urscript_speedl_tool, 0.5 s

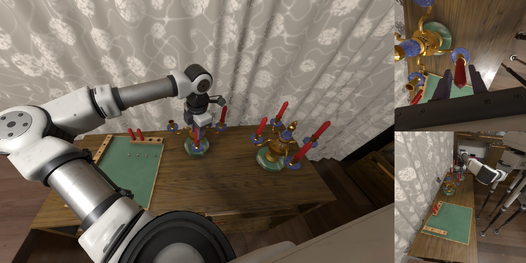R 0 412 381, -1 100 4, 51 4 -86, 34. Base. Camera 1445, 0 73 69, 100 0 0

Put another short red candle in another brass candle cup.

speedl(in_tool([-0.041, -0.006, -0.002, 0.00, 0.00, 0.00]), a=5)
rq_move(176)
set_base([0.000, 0.000, 0.000])
